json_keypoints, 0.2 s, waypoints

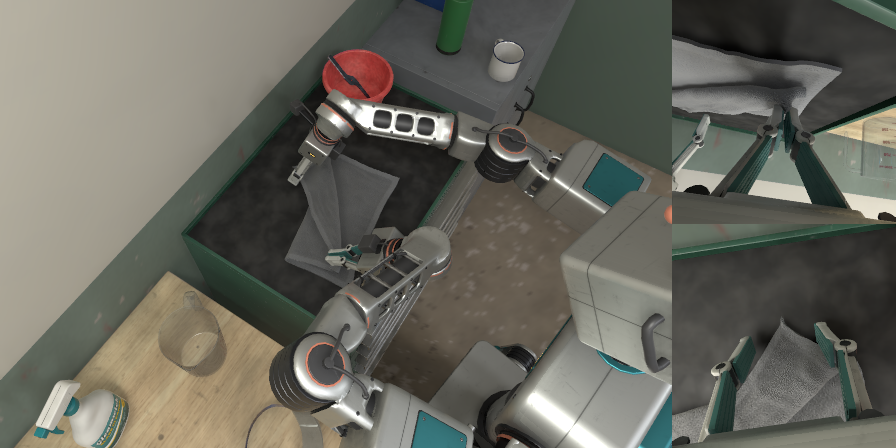R 808 -28 33, 36 10 -93, 26 -97 -1, 78. L 579 109 50, 68 21 -70, -31 95 -1, 3. Camera 241 485 1126, 32 -36 -88, -74 -67 0
{"right": {"points": [765.5, -39.8, 144.2, 795.7, 19.3, 33.0, 820.7, -75.0, 32.5]}, "left": {"points": [497.3, 83.5, 134.6, 575.2, 120.2, 50.2, 582.3, 98.3, 50.4]}}

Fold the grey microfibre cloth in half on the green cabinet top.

{"right": {"points": [764.7, -39.7, 133.3, 795.3, 19.6, 22.2, 820.3, -74.7, 21.6]}, "left": {"points": [502.2, 80.0, 134.8, 579.9, 116.7, 50.2, 586.8, 94.9, 50.3]}}
